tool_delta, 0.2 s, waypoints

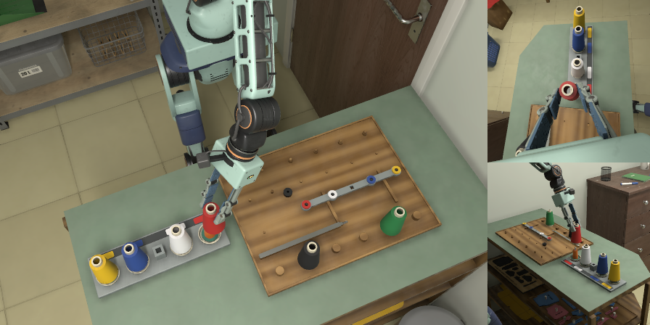R -85 1027 453, -35 89 -29, -64 1 77, 40. Base. Camera 1221, -2 87 48, 100 2 0

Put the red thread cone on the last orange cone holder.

R505517505499500500494 B500500500
